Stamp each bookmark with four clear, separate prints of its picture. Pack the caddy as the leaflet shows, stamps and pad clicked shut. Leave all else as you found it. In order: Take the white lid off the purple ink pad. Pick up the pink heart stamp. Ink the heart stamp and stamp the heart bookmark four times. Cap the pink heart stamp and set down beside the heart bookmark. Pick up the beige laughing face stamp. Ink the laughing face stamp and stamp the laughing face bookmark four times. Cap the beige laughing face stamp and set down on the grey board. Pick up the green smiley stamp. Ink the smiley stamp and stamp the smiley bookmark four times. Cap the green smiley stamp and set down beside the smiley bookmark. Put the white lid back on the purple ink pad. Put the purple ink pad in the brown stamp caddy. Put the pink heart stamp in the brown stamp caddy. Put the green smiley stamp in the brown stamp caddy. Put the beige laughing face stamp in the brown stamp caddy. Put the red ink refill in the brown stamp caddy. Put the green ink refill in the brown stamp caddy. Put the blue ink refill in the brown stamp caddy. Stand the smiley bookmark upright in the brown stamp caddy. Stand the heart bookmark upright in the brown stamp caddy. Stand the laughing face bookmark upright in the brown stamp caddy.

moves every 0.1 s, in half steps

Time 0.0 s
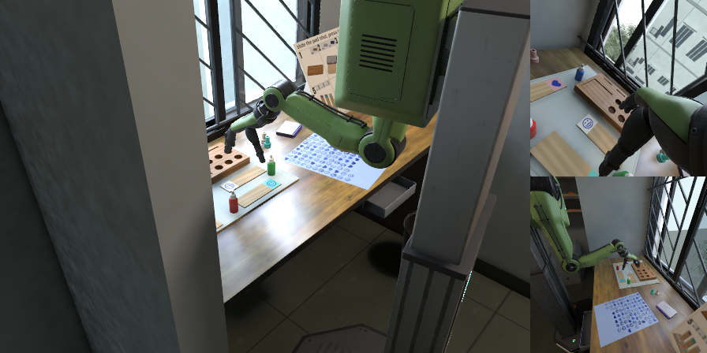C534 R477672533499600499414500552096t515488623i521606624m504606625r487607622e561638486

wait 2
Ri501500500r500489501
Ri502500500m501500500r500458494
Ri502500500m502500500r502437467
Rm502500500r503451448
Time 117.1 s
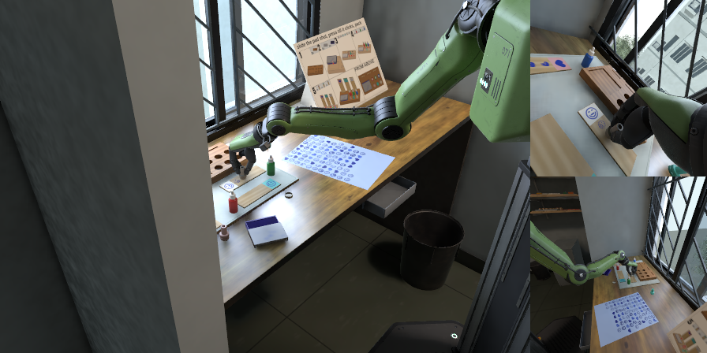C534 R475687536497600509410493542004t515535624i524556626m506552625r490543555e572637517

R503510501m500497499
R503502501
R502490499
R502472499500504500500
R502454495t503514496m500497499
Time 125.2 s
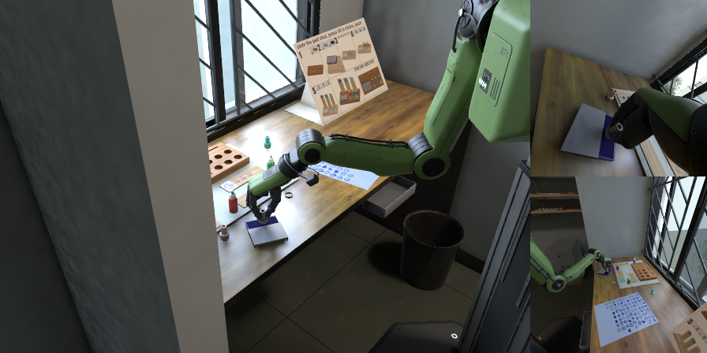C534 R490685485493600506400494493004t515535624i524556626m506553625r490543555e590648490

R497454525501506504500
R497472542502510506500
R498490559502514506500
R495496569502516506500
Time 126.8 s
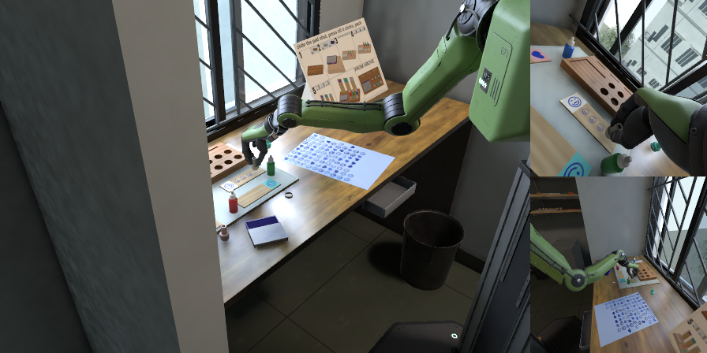C534 R484684543498600509416494553004t515535624i524556626m506553625r490543555e580637523

R501524508500498500500
R501516504
R503512501500498500500
hold
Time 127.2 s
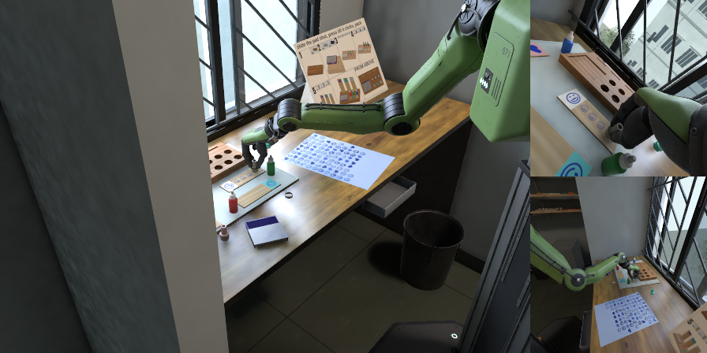C534 R484687545498600509415493553004t515535624i524556626m506553625r490543555e579637523

hold
R503502501
R503490501499502498500
R502468499499506498500
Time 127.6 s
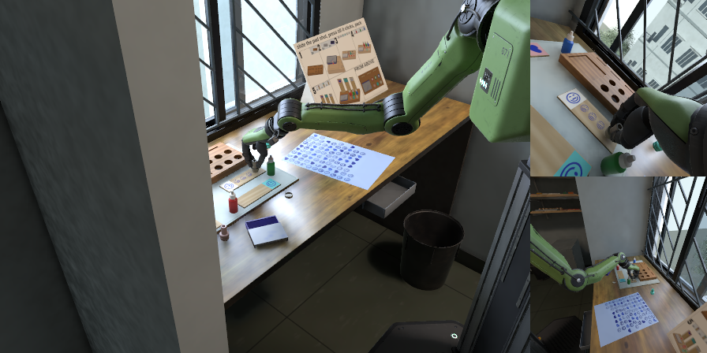C534 R484687545498600509416493553004t515535624i524556626m506553625r490543555e580637523

R501446497500508500500
R505442491503504501500
R510454487503498503500
R515470483506492504500
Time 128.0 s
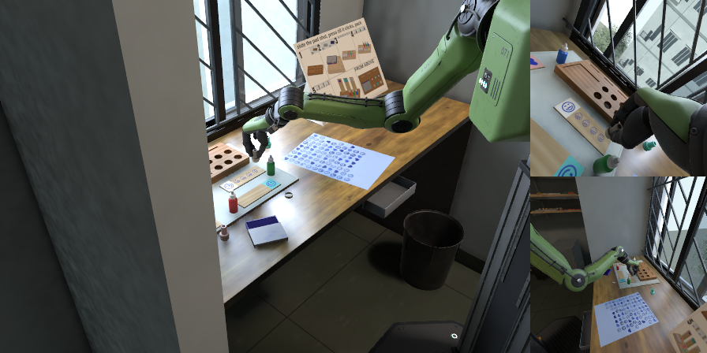C534 R485676544497599510417492555004t515535624i524556626m506553625r490543555e581636525

R517480483507486506500
R521488477509482505500
R526490473509482505500
R533492463506484504500
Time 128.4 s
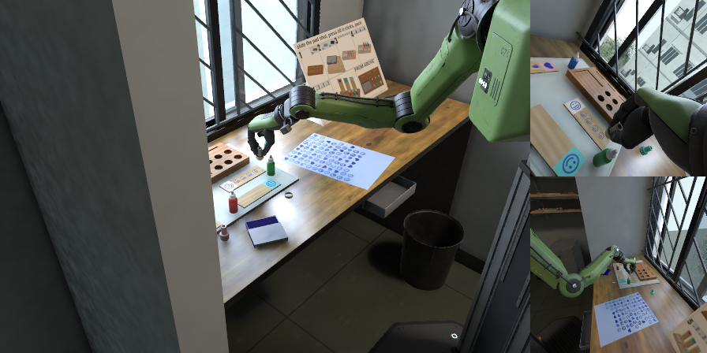C534 R489673540492599515412486545004t515535624i524556626m506553625r490543555e588638527

R540496454503486501500
R552500441500484500500
R563508430499480498500
R563526430496484495500
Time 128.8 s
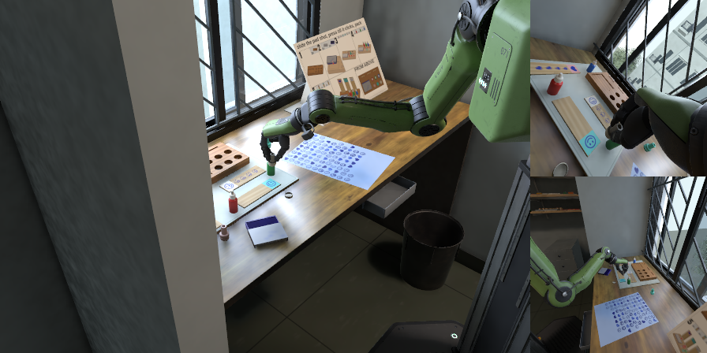C534 R497672530490598515408485536004t515535624i524556626m506553625r490543555e599640526

R553542438492490490500
R535546454489496489500t504516495m500496498
R522542470492500490500
R511526485
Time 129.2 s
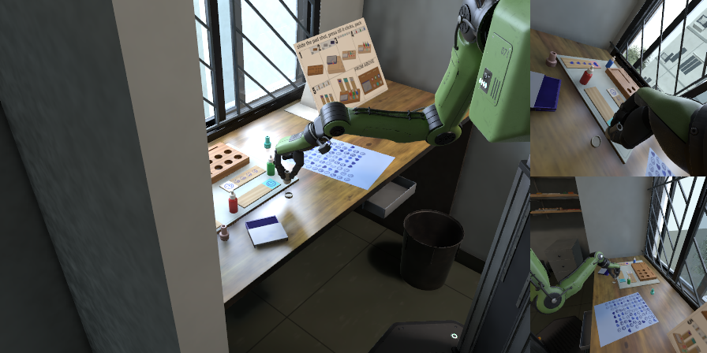C534 R508681519495599509405493530005t515535624i524556626m506553625r490543555e606643520

hold
R499500498
hold
hold
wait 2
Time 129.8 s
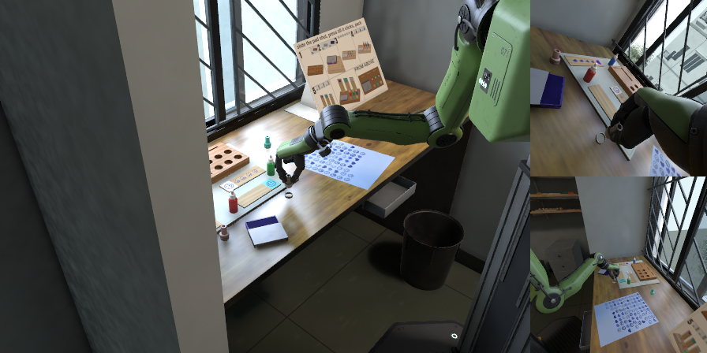C534 R508682518496600509405494531005t515535624i524556626m506553625r490543555e606644519

R497504499496508491500
R496508500494516481500
R493510498492520475500
R494510500494520474500
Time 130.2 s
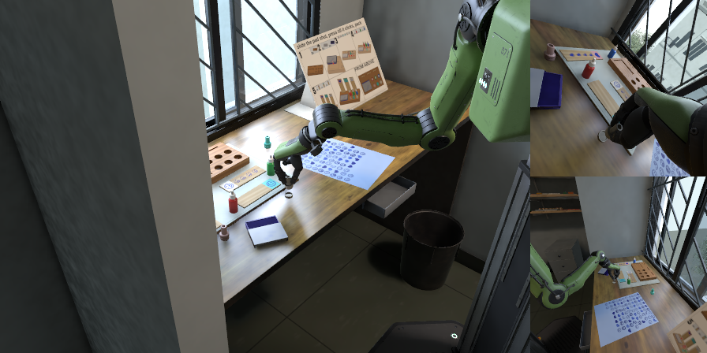C534 R508683518507600505408505539005t515535624i524556626m506553625r490543555e599645516

R494508500494520474500
R494508500493518477500
R492514501496514478500
R493518503496510480500
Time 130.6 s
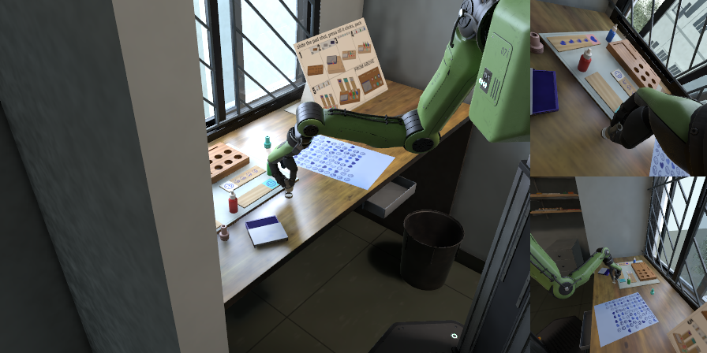C534 R507686518524597499416521550005t515535624i524556626m506553625r490543555e589644513

R494516502
R498512501
R499506503500500500500
R496504501501498502500
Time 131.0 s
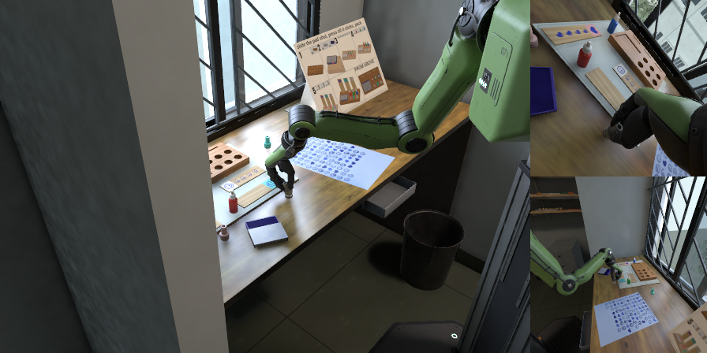C534 R506688518529596497418527551005t515535624i524556626m506553625r490543555e586644512

R496502501502494510500
R500502500503490518500
R504500500504486526500
R508500499505484528500
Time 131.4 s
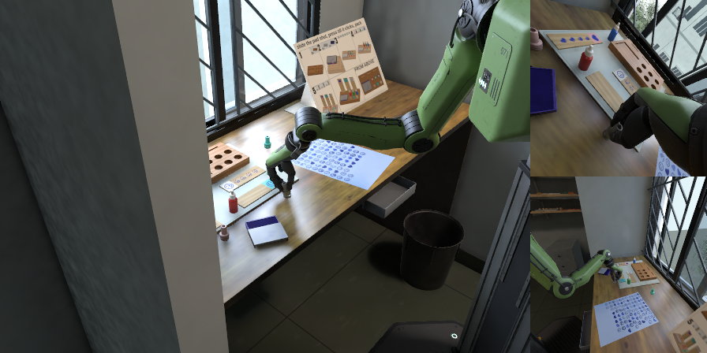C534 R506689518518598501413516546005t515535624i524556626m506553625r490543555e592645513

R509500496505480528500
R507502497505478528500
R507502497505480524500t503517494
R507504497505484517500
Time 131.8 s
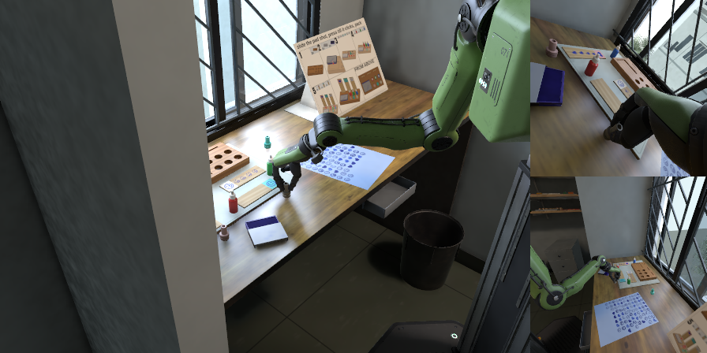C534 R507689518499600506406497533005t515535624i524556626m506553625r490543555e604645517

R506502498
R504504499
R504502499
R504504499500500500500
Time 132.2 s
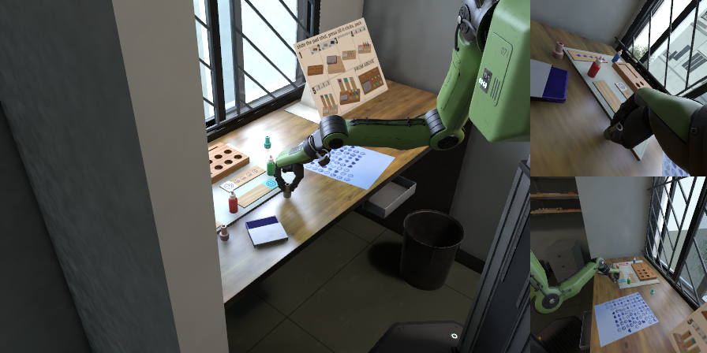C534 R507690518495600507405493530004t515535624i524556626m506553625r490543555e607645517

R502506499
R498508501500498500500
R497508499
hold
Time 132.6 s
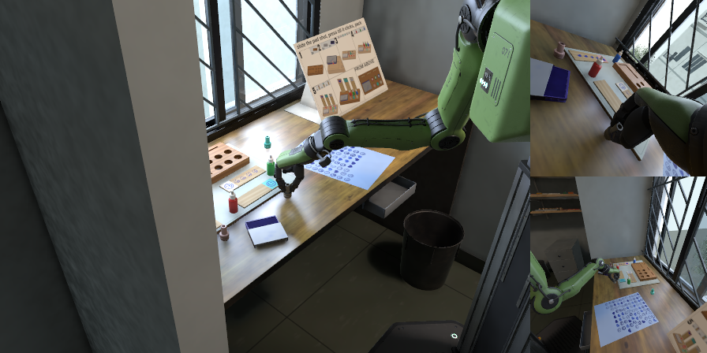C534 R507690518494600507405493529004t515535624i524555626m506552625r490543555e607645517

hold
hold
R501502502
R501500502500502500500t503513496i497490496m500498499
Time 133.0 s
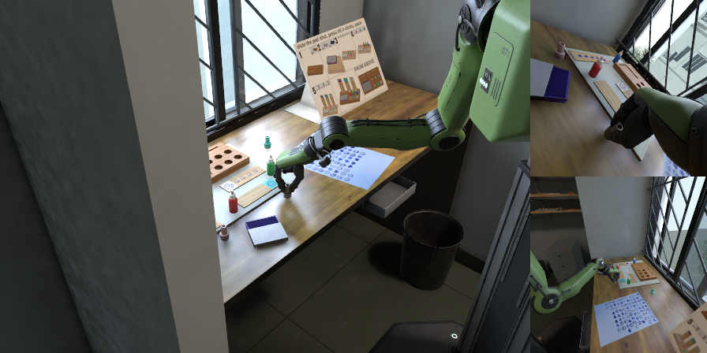C534 R507690518495600507405493529004t515535624i524556626m506552625r490543555e607645517

R499500503t501504499i499497499m500499500
Rt500499500i500501500m500501500
R500500500t500498500i500502500m500502500
Rt500497500i500503500m500503500
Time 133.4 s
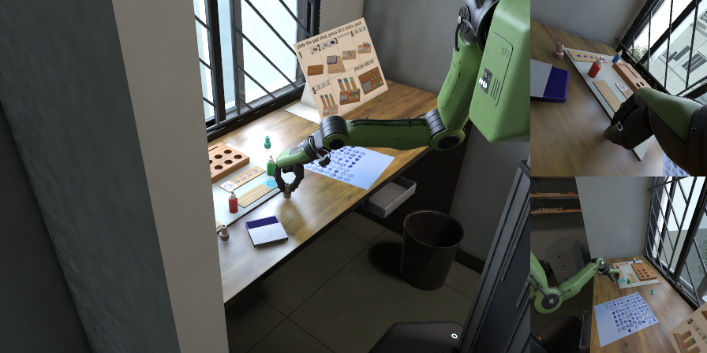C534 R507690518495600506405493529008t515533624i525558626m506554625r490543555e607645517

Rt500496500i500504500m500504500
Rt500489500i500513499m500516500r500498505
Rt500490500i500513499m500516500r500499506
Ri499509500r500500507
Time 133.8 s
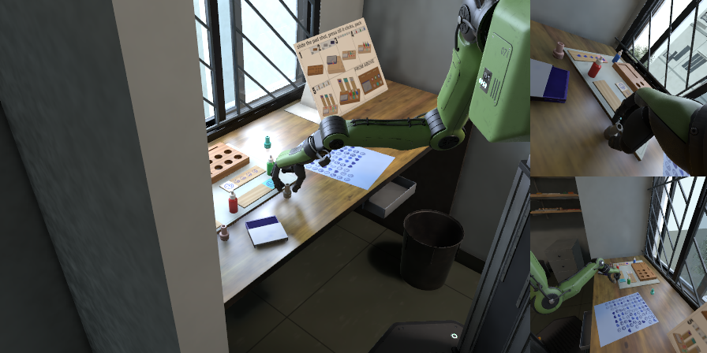C534 R507690518495600506405493529030t515524624i524569625m506568625r490541559e607645517

Rr500499506
hold
hold
Rr500500501
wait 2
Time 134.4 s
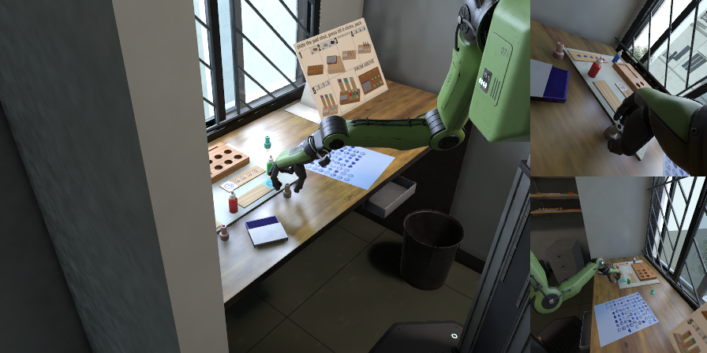C534 R507690518495600506405493529036t515521624i524572626m506572625r490540566e607645517

R500470500500504500500
R504442500500508500500
R520436501503506501500
R539452502503502501500
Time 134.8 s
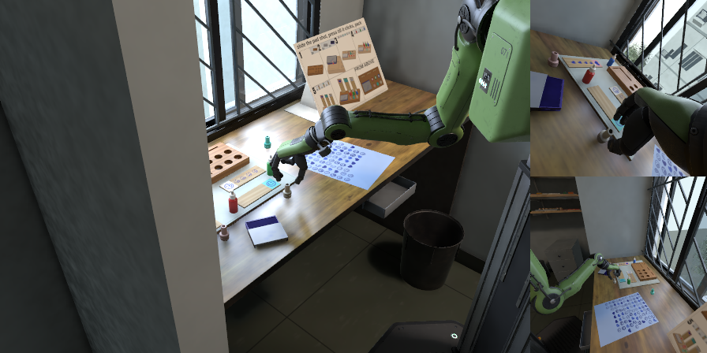C534 R509681518494600507406492533036t515521624i524572626m506572625r490540566e607643520

R550470506503500501500
R546484512503500501500
R532494526504506499500
R514498542503514497500
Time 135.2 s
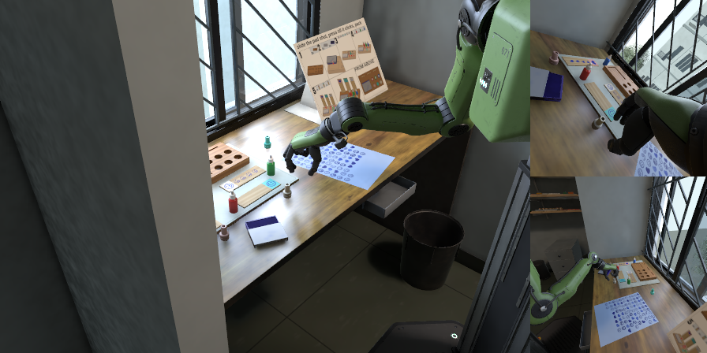C534 R518677521494599509406491534036t515521624i524572626m506572625r490540566e615640527

R497500557502524495500
R485500571502532493500
R481498576503538490500
R480498579503540490500
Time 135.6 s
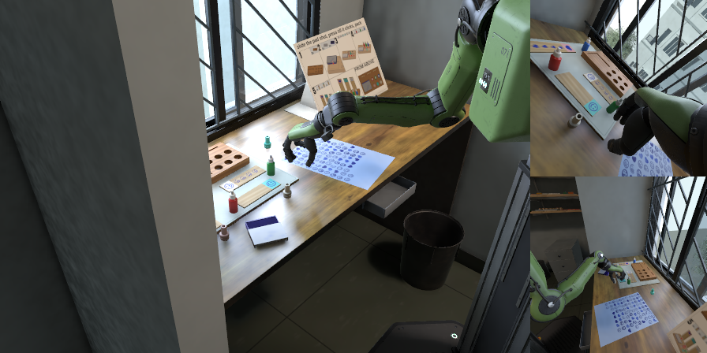C534 R516677534501599511415495553036t515521624i524572626m506572625r490540566e609637533

R480500579503538490500
R479500582503538492500
R473500588503538492500
R468502592502538493500
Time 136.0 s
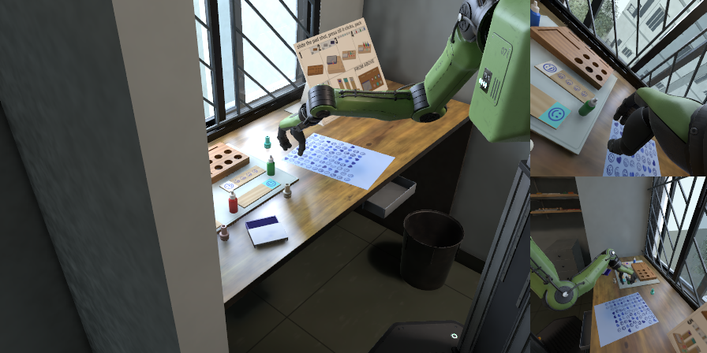C534 R512677548509599511430498571036t515521624i524572626m506572625r490540566e597634536

R467502586499538498500
R468504577498538505500
R465506574496538510500
R460508578496536512500
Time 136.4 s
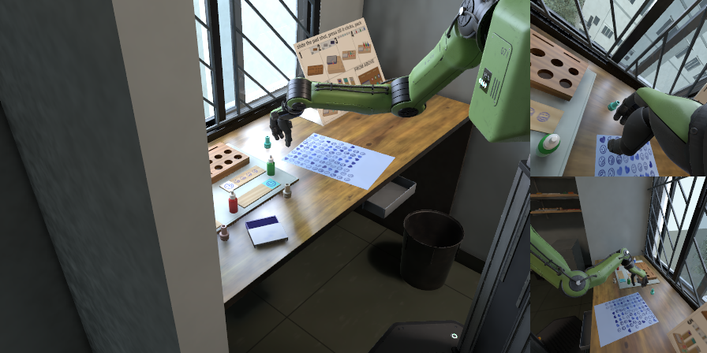C534 R504679567511599506455500589036t515521624i524572626m506572625r490540566e585631537

R452510586495530515500
R450512585495524515500
R458510568496518512500
R474506547497510510500
